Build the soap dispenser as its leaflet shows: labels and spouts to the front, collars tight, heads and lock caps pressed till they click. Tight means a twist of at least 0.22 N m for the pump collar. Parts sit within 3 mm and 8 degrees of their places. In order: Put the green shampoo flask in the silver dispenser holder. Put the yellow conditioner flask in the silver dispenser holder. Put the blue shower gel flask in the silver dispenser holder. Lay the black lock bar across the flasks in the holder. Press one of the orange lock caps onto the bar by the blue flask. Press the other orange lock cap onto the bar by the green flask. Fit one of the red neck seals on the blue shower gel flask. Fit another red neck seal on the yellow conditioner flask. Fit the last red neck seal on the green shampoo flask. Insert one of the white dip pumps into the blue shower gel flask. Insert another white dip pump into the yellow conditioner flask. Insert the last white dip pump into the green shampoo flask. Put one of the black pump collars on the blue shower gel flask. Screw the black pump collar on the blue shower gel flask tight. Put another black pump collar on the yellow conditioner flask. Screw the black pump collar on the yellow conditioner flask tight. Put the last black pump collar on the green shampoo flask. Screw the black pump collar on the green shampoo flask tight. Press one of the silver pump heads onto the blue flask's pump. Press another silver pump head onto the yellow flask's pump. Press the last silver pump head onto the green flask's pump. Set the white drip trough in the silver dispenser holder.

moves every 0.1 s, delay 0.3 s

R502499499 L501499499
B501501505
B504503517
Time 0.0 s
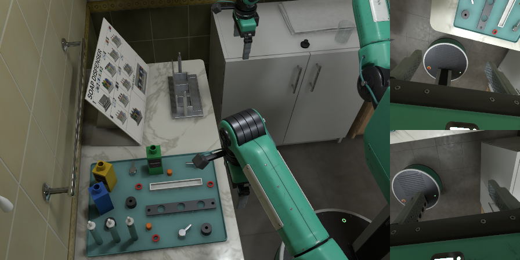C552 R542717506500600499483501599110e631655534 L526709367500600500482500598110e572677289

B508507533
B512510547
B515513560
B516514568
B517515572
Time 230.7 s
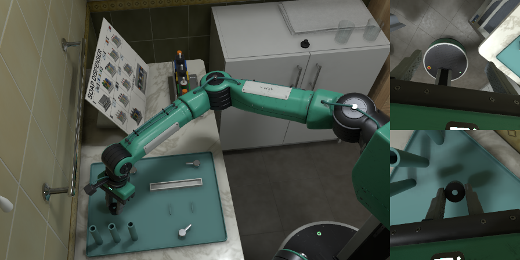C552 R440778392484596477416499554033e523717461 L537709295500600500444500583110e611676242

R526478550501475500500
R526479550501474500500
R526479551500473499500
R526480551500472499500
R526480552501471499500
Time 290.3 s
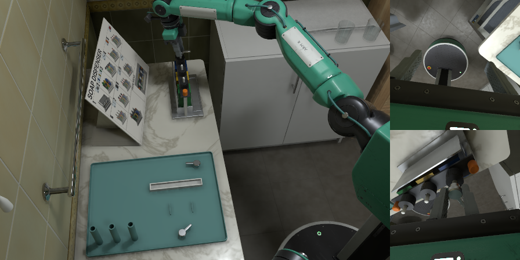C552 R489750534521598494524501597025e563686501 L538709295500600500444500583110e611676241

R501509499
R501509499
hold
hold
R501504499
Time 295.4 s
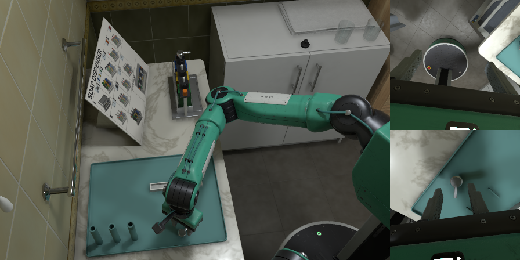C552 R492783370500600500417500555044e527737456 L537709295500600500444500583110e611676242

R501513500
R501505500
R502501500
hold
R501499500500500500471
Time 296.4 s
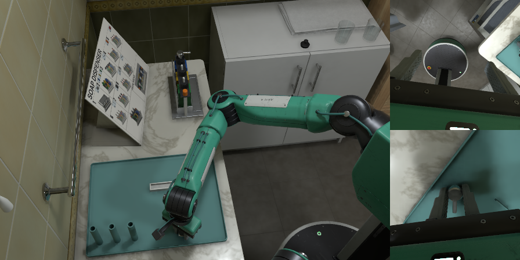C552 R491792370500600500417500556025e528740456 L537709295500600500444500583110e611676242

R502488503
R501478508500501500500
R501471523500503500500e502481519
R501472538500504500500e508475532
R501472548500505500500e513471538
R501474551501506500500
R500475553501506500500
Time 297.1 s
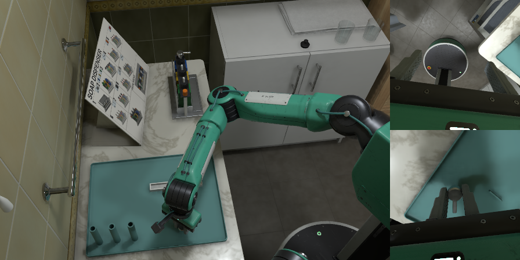C552 R491784377500600500419500559025e530732465 L537709295500600500444500583110e611676242

R501477552500506499500
R501477552500507499500
R501478553500507500500
R500478554500507500500
R500479553500508500500
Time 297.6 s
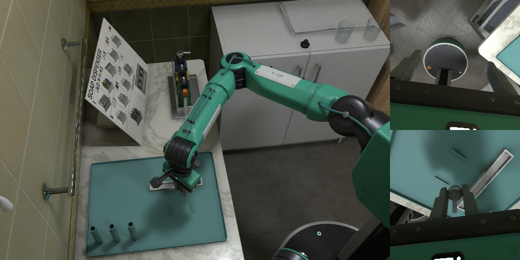C552 R491771404500600500426500567025e541714485 L537709295500600500443500583110e611676242

R501479553501508500500
R501480554501508500500
R501481554500508500500
R501481555500508500500e530468511
R501481555500508500500
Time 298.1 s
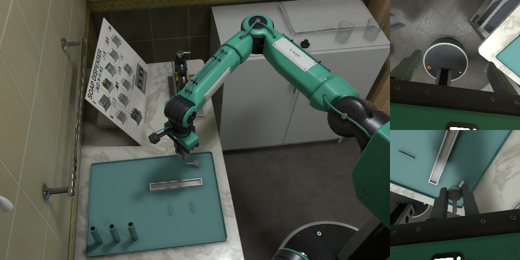C552 R491760432500600500435500576025e558689498 L537709295500600500444500583110e611676242

R500482555501508500500
R500483555501508500500
R500483554501508500500
R501483555500508500500
R501484556500507500500
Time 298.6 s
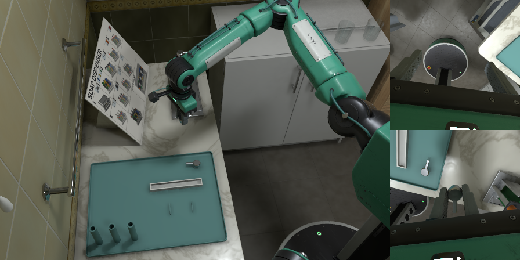C552 R491751460500600500447500585025e573674503 L537709295500600500443500583110e611676242

R500486557501507500500
R500488555501507500500
R500490556501506500500
R501492556500506500500
R501497553500505500500
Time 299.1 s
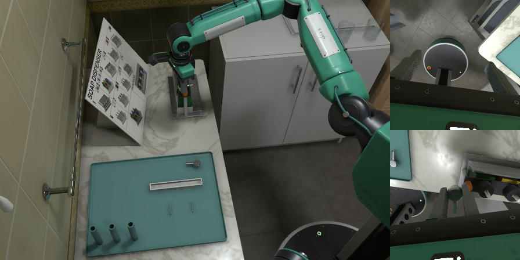C552 R491744489500600500459500591025e582669504 L538709295500600500444500583110e611676242

R501503547501504500500
R501510531501503500500
R501514516
R501510504
hold
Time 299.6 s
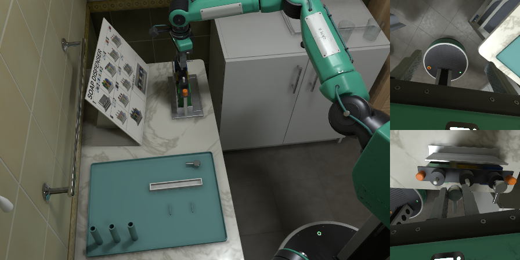C552 R491743516500600499468501595025e582671505 L537709295500600500444500583110e611676242

hold
hold
hold
R501499500500501501500
R501500501500502500500
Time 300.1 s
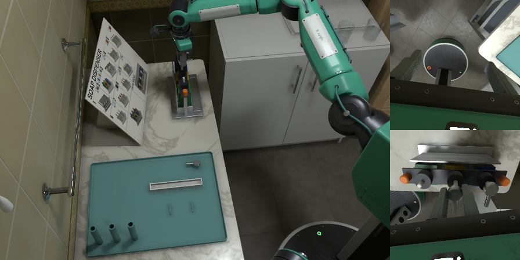C552 R490747518500600500468500595025e581672505 L537709295500600500444500583110e611676241

R501501501
R501503500
R501504499
R502504499
R502503499
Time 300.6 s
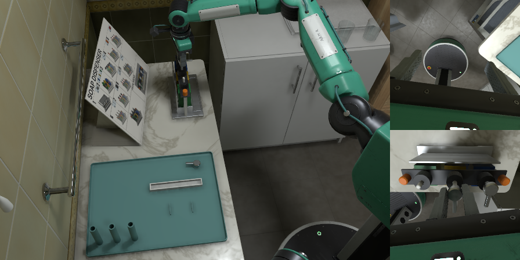C552 R490748519500600500470500595025e581672505 L537709295500600500444500583110e611676241

R502503500
R502505500
R502506499
R502506499
R501507499500500500500
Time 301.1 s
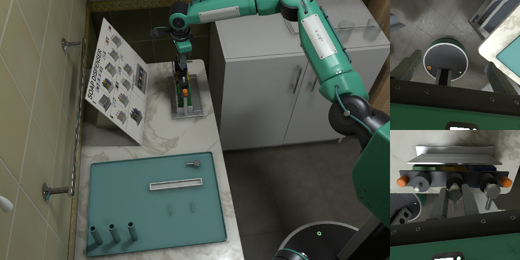C552 R490750519500600500470500595025e580673505 L538709295500600500443500583110e611676241

R501508499
R502509500
R502509499
R502510499
hold
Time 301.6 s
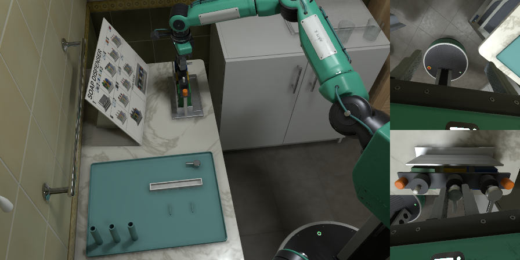C552 R490751519499600500470500595025e580673505 L538709295500600500444500583110e611676242

hold
R502504499
R502500499500500499515
R502498499500500499512
hold
hold
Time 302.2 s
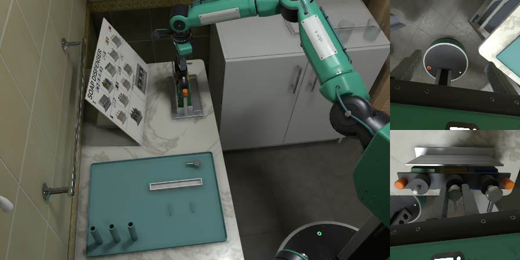C552 R490751519499600500470500596026e580673505 L537709295500600500443500582110e610677242

R502496499
R501487500500498500500
R501478498500496500500
R504475487500488500500
R506479475500481500500
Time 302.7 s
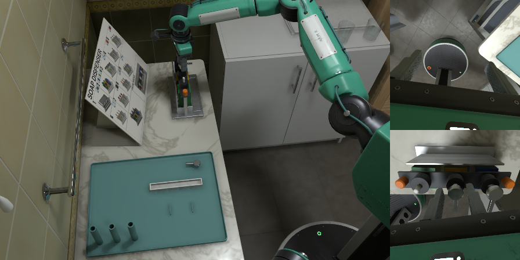C552 R490751518500600500470500595037e580672505 L538708295500600500444500583110e611676241

R507489466500475500500
R507499462500472500503
R507505463500471500500
R507507465499471500500
R507508468499471500500
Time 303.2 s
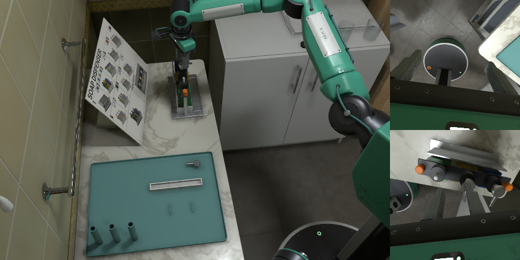C552 R492742508500600500443500582039e584670505 L538709295500600500443500583110e611676241

R507509469500471500503
R506510470500471500500
R506510471500471500500
R506510471500471500500
R506510472500471500500
